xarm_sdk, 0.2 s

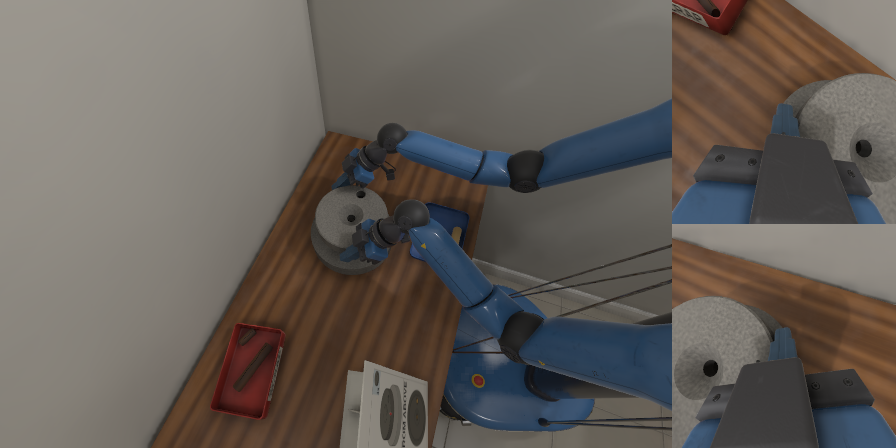R 751 -19 114, 52 42 -74, 63 -78 1, 0. L 620 160 109, 53 39 -75, 58 -82 -1, 0. Base. Camera 428 429 861, 31 -39 -87, -86 -51 -8
right.set_servo_cartesian([751.2, -18.7, 114.0, 179.4, -42.0, 39.6])
right.set_gripper_position(0)
left.set_servo_cartesian([620.5, 160.2, 108.5, -178.9, -41.4, 34.6])
left.set_gripper_position(0)
base.move(0.0, 0.0, 0.0)

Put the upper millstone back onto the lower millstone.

right.set_servo_cartesian([739.7, 0.3, 120.4, 181.4, -42.1, 38.2])
left.set_servo_cartesian([626.5, 149.7, 120.0, -181.2, -41.9, 36.8])
left.set_gripper_position(4)
base.move(0.0, -0.1, 0.0)
